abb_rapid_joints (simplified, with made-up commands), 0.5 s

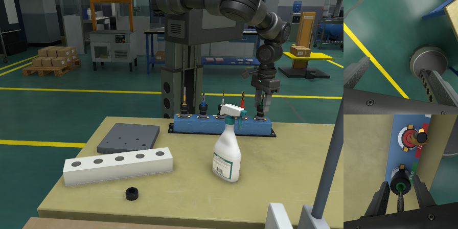R joints 91 5 -115 105 -66 -5 117, 431 -52 115, 0 0 -100, -95 31 0, 42. L joints -6 132 7 114 -69 37 126, 375 510 440, 0 0 -100, 0 -100 0, 110. Torso joints 753. Base. Camera 991 -936 503, -72 56 -39, 61 79 0
T_ROB_R: MoveAbsJ [90.9,4.8,-114.8,104.9,-65.9,-5.1,117.1], v10, fine, tool0;
T_ROB_R: g_MoveTo 42.3;
T_ROB_L: MoveAbsJ [-6.1,132.4,6.8,113.5,-69.0,37.4,125.7], v10, fine, tool0;
T_ROB_L: g_MoveTo 110.0;
Set_torso [752.6];
Set_base [0.0,0.0,0.0];

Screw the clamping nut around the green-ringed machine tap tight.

T_ROB_R: MoveAbsJ [96.6,2.7,-121.8,106.9,-57.7,-2.4,54.2], v60, fine, tool0;
T_ROB_L: MoveAbsJ [-5.7,133.0,6.9,112.9,-69.5,38.5,125.0], v10, fine, tool0;
Set_torso [745.7];
Set_base [-0.3,0.0,0.0];
